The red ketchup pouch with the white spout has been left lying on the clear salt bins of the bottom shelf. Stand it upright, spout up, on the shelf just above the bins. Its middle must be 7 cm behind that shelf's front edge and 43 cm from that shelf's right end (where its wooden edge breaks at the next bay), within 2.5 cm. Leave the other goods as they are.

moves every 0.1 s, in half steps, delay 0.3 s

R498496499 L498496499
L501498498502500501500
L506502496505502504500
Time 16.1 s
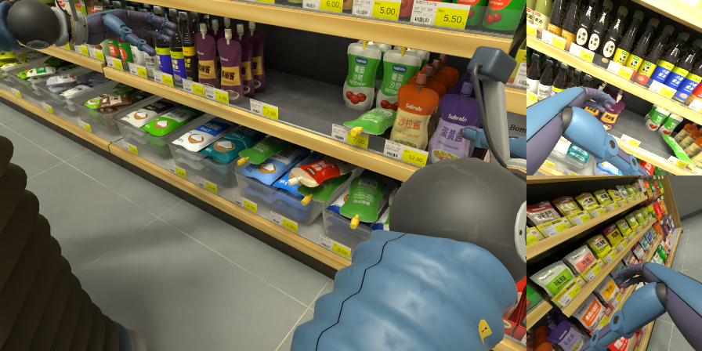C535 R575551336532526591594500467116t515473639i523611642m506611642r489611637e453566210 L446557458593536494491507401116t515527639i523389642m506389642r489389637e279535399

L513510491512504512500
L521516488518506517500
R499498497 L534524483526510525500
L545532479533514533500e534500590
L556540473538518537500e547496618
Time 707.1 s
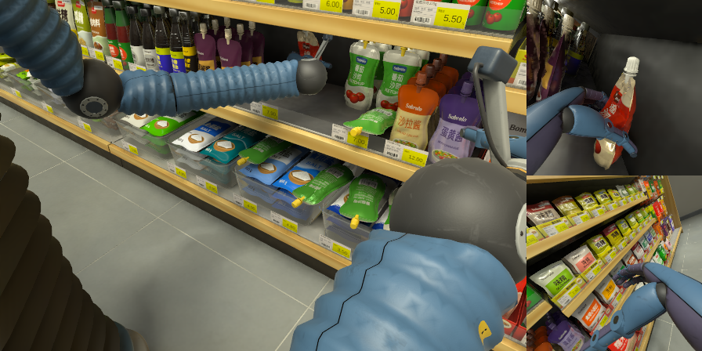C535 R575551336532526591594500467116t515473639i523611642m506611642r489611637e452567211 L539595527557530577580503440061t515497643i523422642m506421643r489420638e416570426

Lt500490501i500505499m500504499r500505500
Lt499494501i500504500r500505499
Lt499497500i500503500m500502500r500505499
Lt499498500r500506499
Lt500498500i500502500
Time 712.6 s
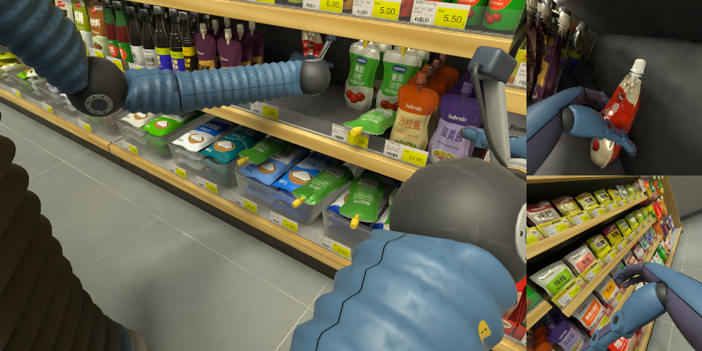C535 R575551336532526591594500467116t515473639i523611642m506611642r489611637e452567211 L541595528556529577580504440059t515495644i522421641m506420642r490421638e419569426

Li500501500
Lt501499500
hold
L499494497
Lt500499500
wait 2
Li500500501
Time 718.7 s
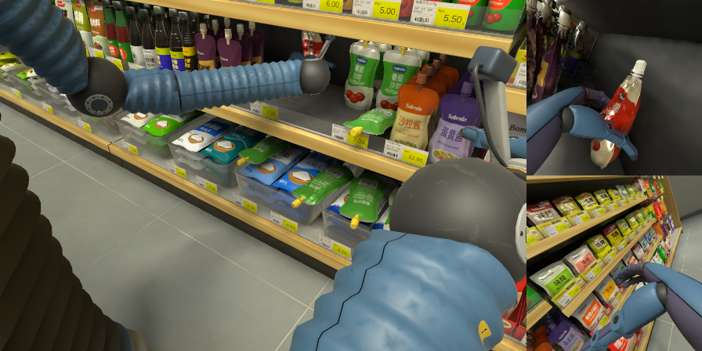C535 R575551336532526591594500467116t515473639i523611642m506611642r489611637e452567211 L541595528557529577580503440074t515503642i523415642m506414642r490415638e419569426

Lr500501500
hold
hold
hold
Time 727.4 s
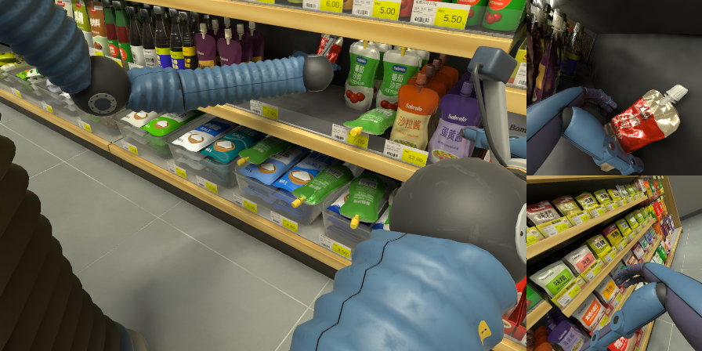C535 R575551336532526591594500467116t515473639i523611642m506611642r489611637e452567211 L543595528554537575580507440100t515516641i523401642m506401642r489400638e422568426

L510494507487498518500
L509494509485498518500
L509494509486498516500
L506494505490498513500
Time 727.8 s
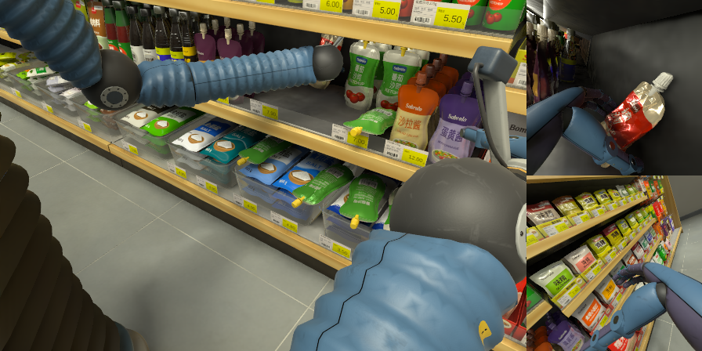C535 R575551336532526591594500467116t515473639i523611642m506611642r489611637e452567211 L545596529547551572579511440100t515516641i523401642m506401642r489400638e428565427

L505494502494498508500
hold
hold
L498494499
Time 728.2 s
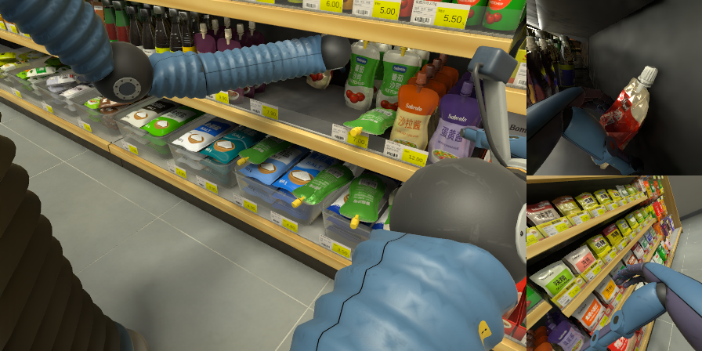C535 R575551336532526591594500467116t515473639i523611642m506611642r489611637e452567210 L547597530541561568579514440100t515516641i523401642m506401642r489400638e433562428

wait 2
Lt500496501i500503500m500503500r500503500
Lt500495503i500506500m500507500r500506500
Lt500490500i500509500m500510500r500509500
Lt500492499i500510500m500511500r500510500
Lt500492499i500511500m500511500r500511500
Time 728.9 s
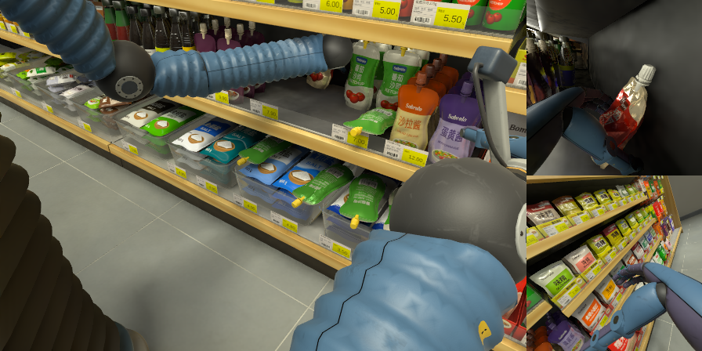C535 R575551336532526591594500467116t515473639i523611642m506611642r489611637e452567210 L547597531540561568579514441096t515514642i523403642m506403642r489402638e433562428

Lt500494500i500511500m500510500r500511500
Li500511500m500510500r500511500
Lt500492499i500511500m500511500r500511500
Lt500493501i500505500m500505500r500506499
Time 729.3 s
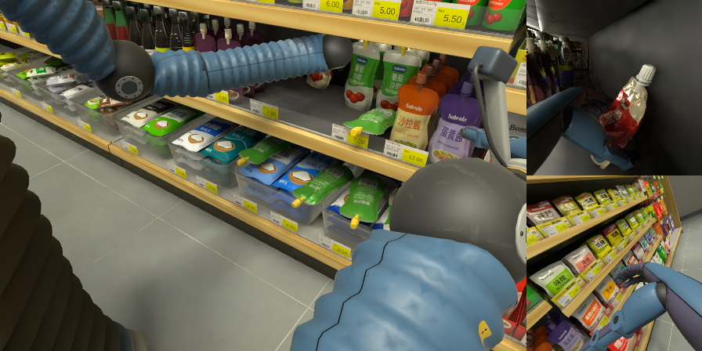C535 R575551336532526591594500467116t515473639i523611642m506611642r489611637e452567210 L547597531540561568579514441075t515507645i523416642m506417642r489415638e433562428

Lt499502500i500505500m500505500r500506499
Lt500496501i500503499m500501499r500508499
Lt500491502i500505499m500503499
Lt500486503i500506499m500503499
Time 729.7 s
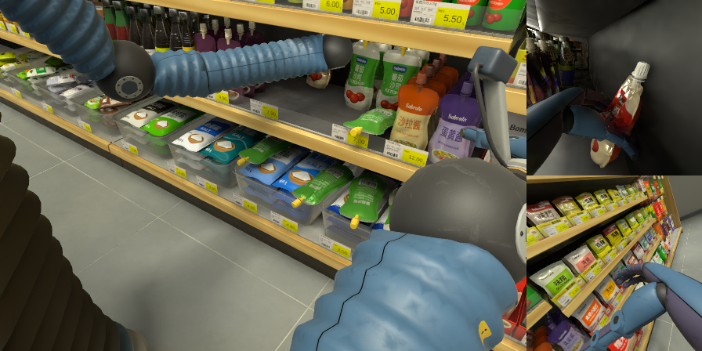C535 R575551336532526591594500467116t515473639i523611642m506611642r489611637e452567210 L547597531540561568579514441059t515500643i523426643m506426643r489423638e433562428

Lr500503499
Lt500490502i500505499
Lt500491501i499505499m500503500
Lr501503499
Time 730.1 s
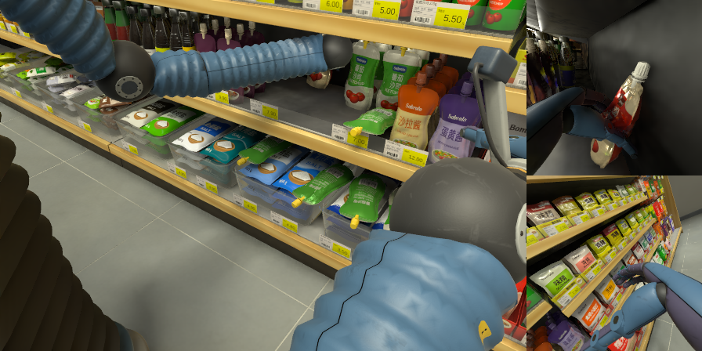C535 R575551336532526591594500467116t515473639i523611642m506611642r489611637e452567210 L547597531540561568579514441052t515496644i523429642m506429642r489427638e433562428

Lt500492501i499506499
Lt500492501i500506499m500503499r500503499
Li500506499r500502499
Lt500492501m500503499
hold
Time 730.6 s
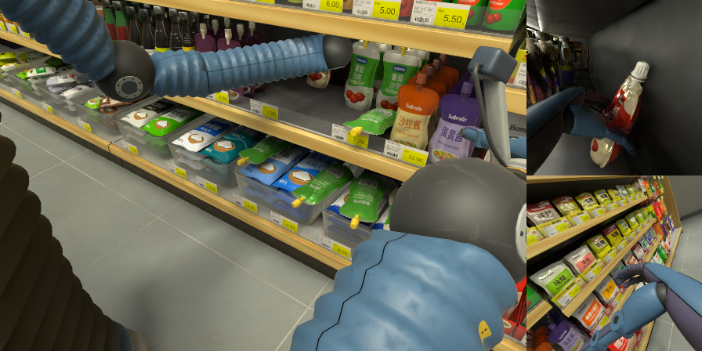C535 R575551336532526591594500467116t515473639i523611642m506611642r489611637e452567210 L547597531540561568579514441047t515493645i523431642m506431642r489425638e433562428

Lr500502499
hold
hold
Lr500502500
hold
hold
hold
hold
hold
hold
hold
hold
hold
hold
hold
hold
Lm500503499
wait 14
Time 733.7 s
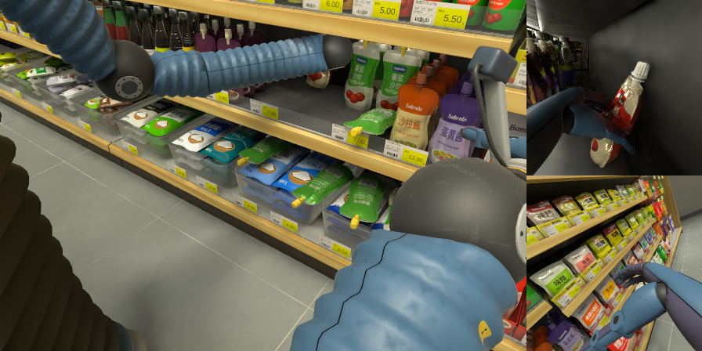C535 R575551336532526591594500467116t515473639i523611642m506611642r489611637e452567210 L547597531540561568579514441046t514492645i523431642m506431642r489424638e433562428

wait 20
L497492497502502496500
L494492495505502494500
L492492494509502491500t501492500
L490492493509504489500
L488492492510506487500i500506499
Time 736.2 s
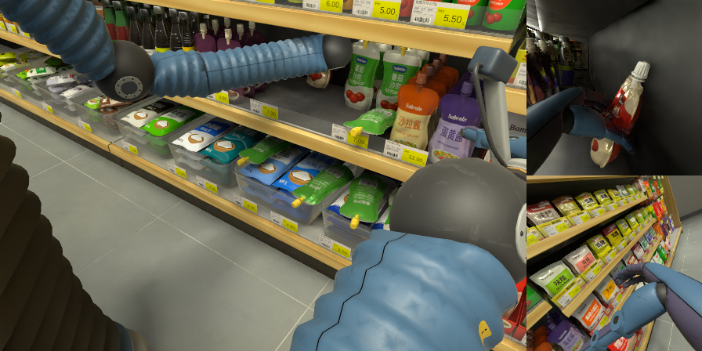C535 R575551336532526591594500467116t515473639i523611642m506611642r489611637e452567210 L546596530542560569579514440046t514492645i523431642m506431642r489424638e432563428

L487490494511506485500t501491501i500507498m500505499
L486490496511506485500t501490501
L485490500510508487500i499507498
L481488502508512488500i499507499m500504499
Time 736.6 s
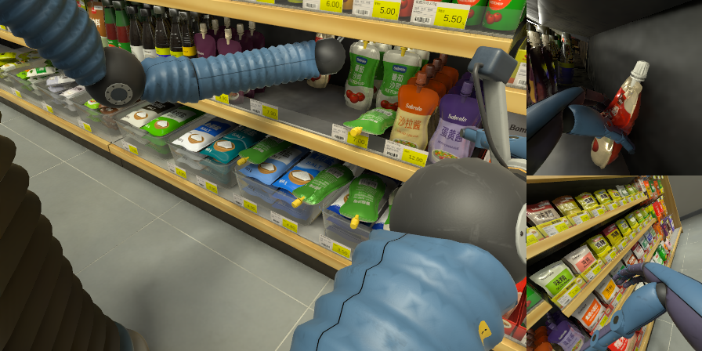C535 R575551336532526591594500467116t515473639i523611642m506611642r489611637e452567210 L545596529548551571578512439046t514492644i523432642m506431642r489424638e425566427

L480488506505514489500
L480490511504514491500i500507499m500504499
L479492512506516492500e453502525
L481492513505516494500t501493501i500506499
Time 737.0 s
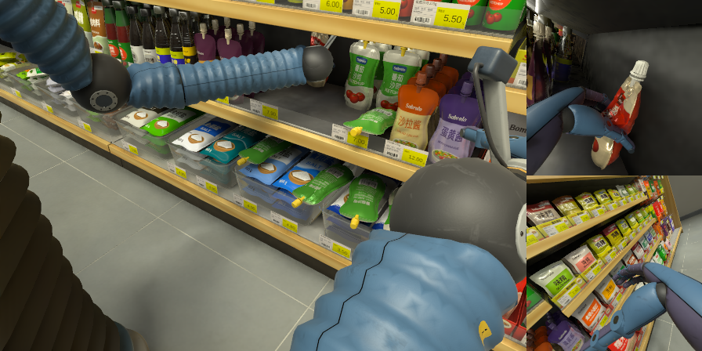C535 R575551336532526591594500467116t515473639i523611642m506611642r489611637e452567210 L542594530558542570575508434043t514491644i523433642m506433642r489425638e416569428

L482496516502516496500t501494501i500505499
L486494516501514498500t501496501m500503499
L486496516500514500500i500504499
L488496512500510500500t501493501i500506499m500504499
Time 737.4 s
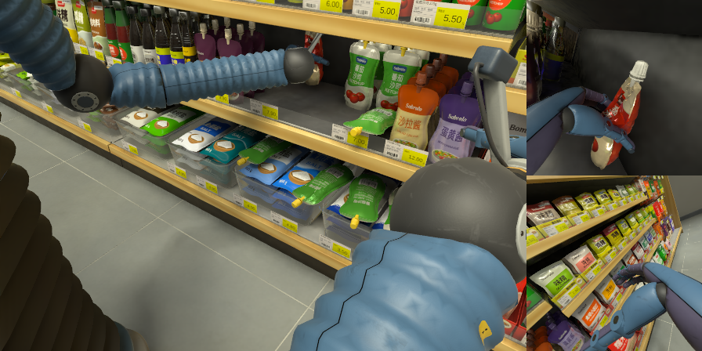C535 R575551336532526591594500467116t515473639i523611642m506611642r489611637e452567210 L539593532567536565567507426043t514491644i523433642m506433642r489425638e406569433

L490498507500506500500t501488501i499507498
L497498501500504500500t501487501i499508498m500505498
L498498499
L498498499t501491501i500506498
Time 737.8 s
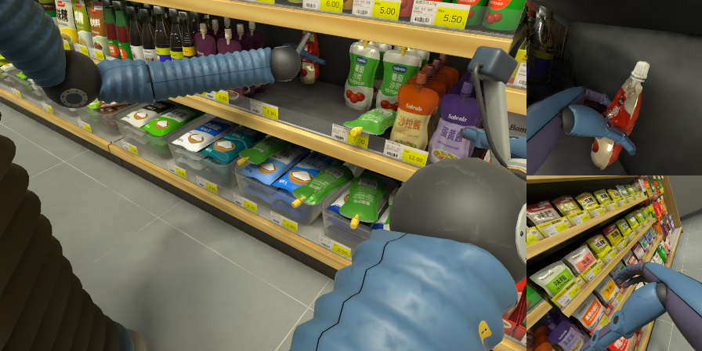C535 R575551336532526591594500467116t515473639i523611642m506611642r489611637e452567210 L537594535573536559561507421045t514493644i523433642m506433643r489425638e401569436

L498496499t501494501i500505499m500504499
Lt500496500i500504499m500503499
Lt500497500
Lt500497500i500504499
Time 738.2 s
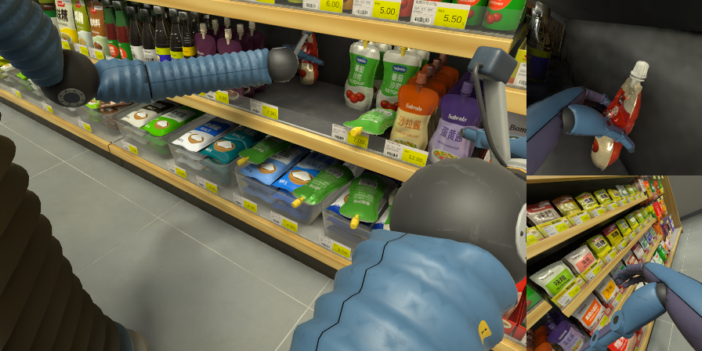C535 R575551336532526591594500467116t515473639i523611642m506611642r489611637e452567210 L537595535573536558560507420043t515491644i523433642m506434643r489425638e401569437

Lr500501499
Lm500503499
Lt501492501i500506499m500504499
Lt501490502i500507499
hold
Lt500492501
Li500505499r500501500
Lt500495501i500504499m500503499
Lt501494501
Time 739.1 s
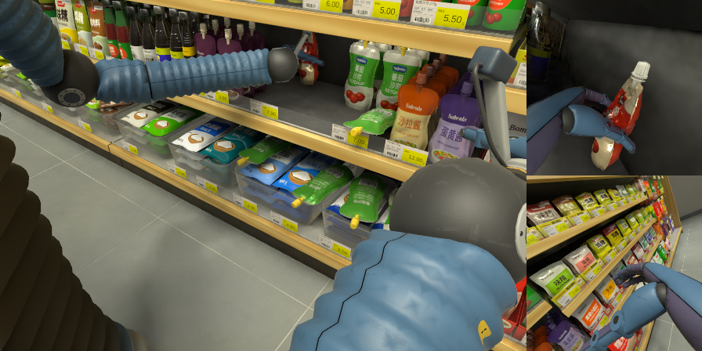C535 R575551336532526591594500467116t515473639i523611642m506611642r489611637e452567210 L537595535573536558560507420043t515492644i523434643m506434643r489424637e401569437

Lt501495501
Lt501491501i499505499
Lt501488501i499507498m500505498
Lt501486501i499508498
L498494499500498500500t501488501i500507498
